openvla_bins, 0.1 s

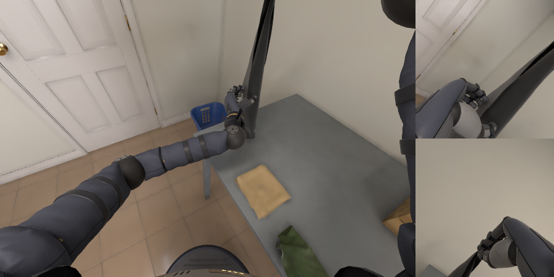R 161 -389 397, 54 20 82, 62 -75 -23, 0, tips 14 40 125, 20 50 126, 4 49 126, -13 47 122, -28 49 109. L 150 -168 609, 73 -46 50, 67 63 -39, 42, tips 15 -19 124, 21 -75 125, 4 -76 125, -13 -76 121, -28 -78 110. Base. Head 0 50. Camera 602, 0 -64 -77

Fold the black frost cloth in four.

128 128 128 128 128 128 1 128 128 128 128 128 128 128 128 128 128 128 128 128 128 128 128 128 128 128 128 128 110 128 128 128 128 128 128 128 128 128 128 128 128 128 128 128 128 128 128 128 128
